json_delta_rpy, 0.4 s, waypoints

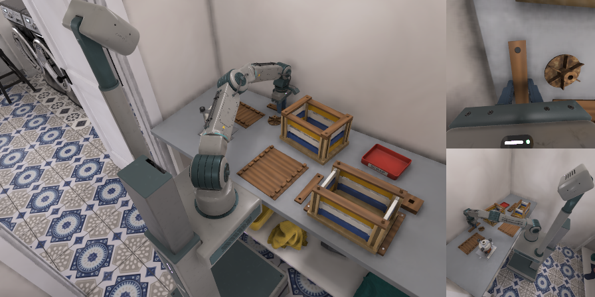R 720 170 13, 0 0 -100, -100 -1 0, 29. Base. Camera -327 -549 975, 47 55 -69, 67 -73 -13

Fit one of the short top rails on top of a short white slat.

{"arm": {"position": {"x": 0.2, "y": 0.1, "z": -0.1}, "rotation": {"roll": 0.0, "pitch": 0.2, "yaw": 0.0}, "grip": 0.18}, "base": {"forward": -0.2, "left": 0.0, "turn_left": 0.0}}
